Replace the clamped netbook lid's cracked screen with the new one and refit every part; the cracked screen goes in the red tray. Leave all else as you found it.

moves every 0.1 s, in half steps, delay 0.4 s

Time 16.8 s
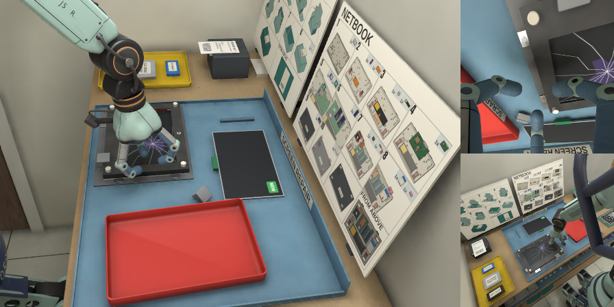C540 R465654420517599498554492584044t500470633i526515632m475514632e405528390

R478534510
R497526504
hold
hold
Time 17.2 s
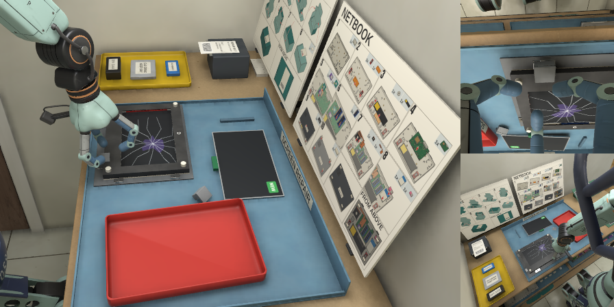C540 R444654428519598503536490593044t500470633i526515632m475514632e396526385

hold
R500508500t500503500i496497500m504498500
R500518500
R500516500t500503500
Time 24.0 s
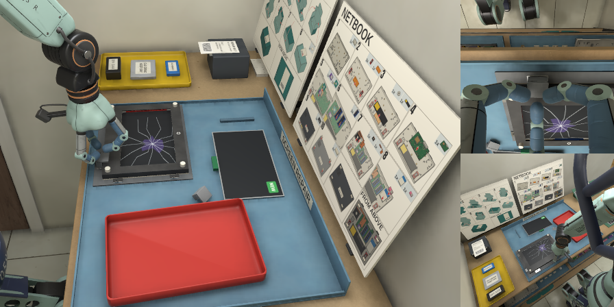C540 R442656429508600501535496594012t500483629i513507628m491505627e399527388

R600502441t500505500i496498500m505497500
R601502438t500505500i496497500m505497500
R602502440498500496500t500505500i496498500m503498500
R600500441t500505500i496497500
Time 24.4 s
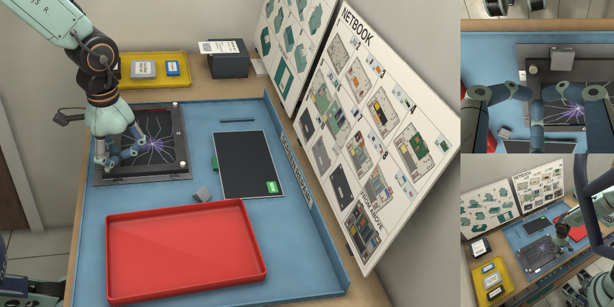C540 R455653421508600502535495594011t500485633i513507633m491505633e400527388

R600500441t500506500i495497500
R602502440t500502498i497499498m503498497
R602502440t500503497i496498496m505497496
R600502441498500496500t500504497i495498496
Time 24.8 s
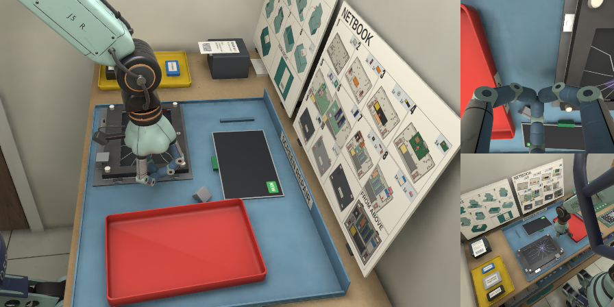C540 R477653408509600502535495594001t500490633i509505633m495503634e411531389

R600502441500500496500
R599502442
R599502444
R599502444t500503498
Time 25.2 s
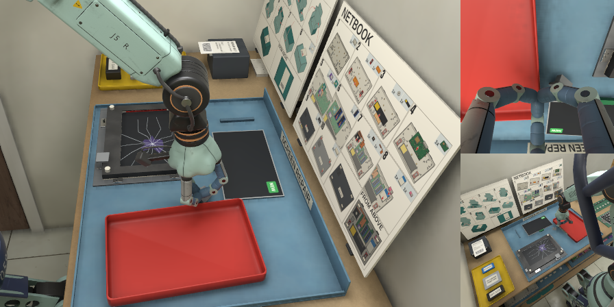C540 R498653395509600502535495594000t500492633i508504633m495504634e425537388

R591510445i496497498
R585528451498500496500
R561542466t500502498m504497497
R530544484i496498497
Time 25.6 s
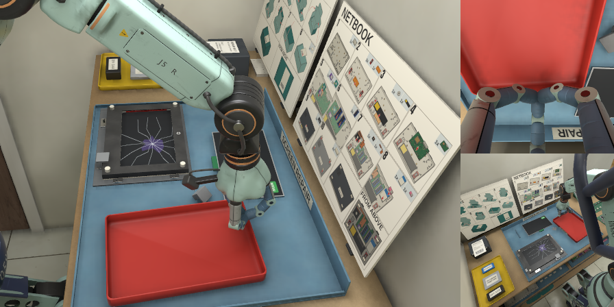C540 R520653383510599502535494594000t500493633i507504633m495504634e439547384

R507532497
R500516500
R498504501i497498497
hold
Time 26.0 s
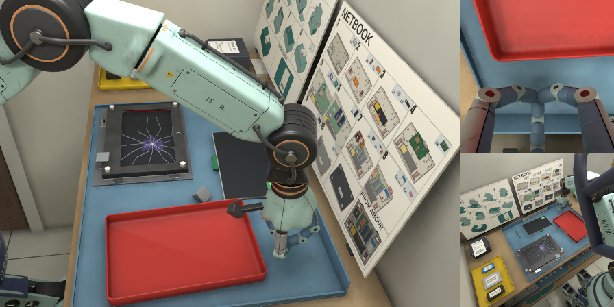C540 R538658372511599502534494594000t500493633i507504633m495504634e452561379

Rm504498497
hold
R500496500t500502498m503498497
R498478501t500496499i502501499m497502498
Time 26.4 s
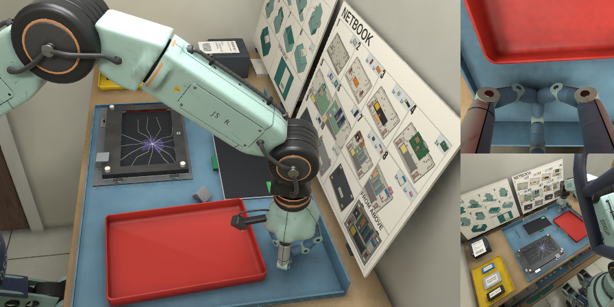C540 R539663372512599502534494594000t500492633i507504633m495504634e454563378

R492460506t500484501i512507500m486508499
R462458523t500478500i519511500m480512500
R430468540t500481500m482511500
R410480552501500502500t500490499m489506500
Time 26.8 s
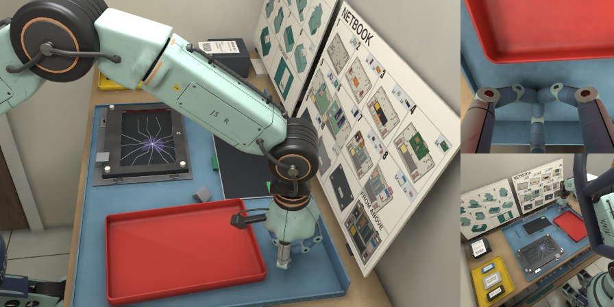C540 R539662372512599502534494594000t500492633i508504633m495504633e454563379

R401492558
R398498560
R398500560t500501500
R398500560m500499500
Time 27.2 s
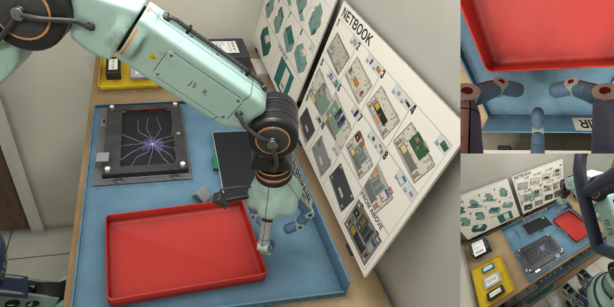C540 R528654378512599502535494594041t500470633i524513633m477515633e446553381

R400500559500500504500i499500500
R398498560
R400498559
R398500560
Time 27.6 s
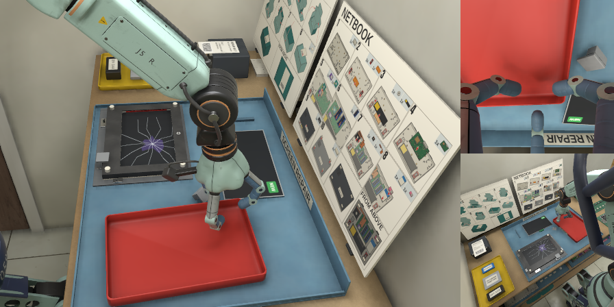C540 R506654391512599502535494594045t500469632i527515633m474516632e431541386

R398500560
R401500561502500504500
R401500561
R398500560500500504500
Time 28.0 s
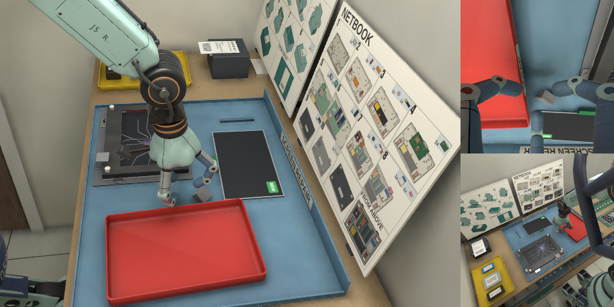C540 R484654404511599501535495594044t500470632i526515633m474515632e417533389

R398498560
R404500559
R412504553
R445518533502500504500
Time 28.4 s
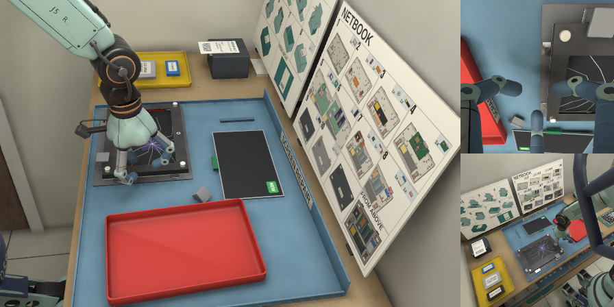C540 R462654417510599501535495594044t500470632i526515633m474515632e405528389

R478530515
R496524506
hold
hold
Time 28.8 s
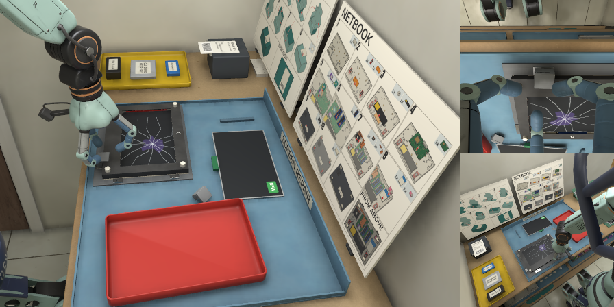C540 R442654428510600501535496594044t500470632i526515633m474515632e398526387

hold
R502506499t500503500i496498500m504498500
R500514500
R500514500t500506500i496498500m504498500
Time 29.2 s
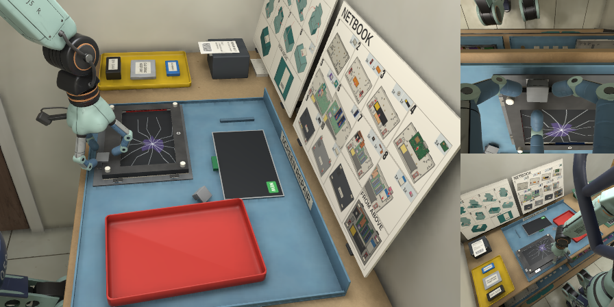C540 R441658429508600501535496594044t500470632i526515633m474515632e400527389

R500508500t500505500i496498500m504498500
R500504500i498499500m504498500
Rt500498500i501500500m504498500
Ri501500500m504498500
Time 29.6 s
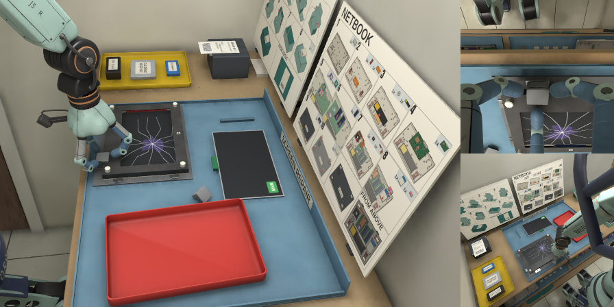C540 R441660429508600501535496594038t500472632i523513633m477513632e401527390

Rt500499500i499499500m501500500
Rt500506498i492495496m506496496
Rt500510495i486492492m511493492
Rt500508496i489493493m510494493
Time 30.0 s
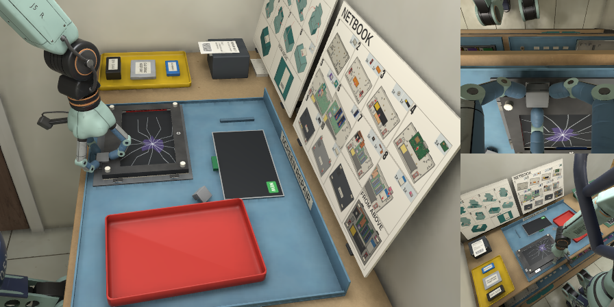C540 R441661429508600501535496594033t500474633i522513633m481511633e402528391

Rt500509495i487492492m510494494
Rm510495494
hold
Rm510495495
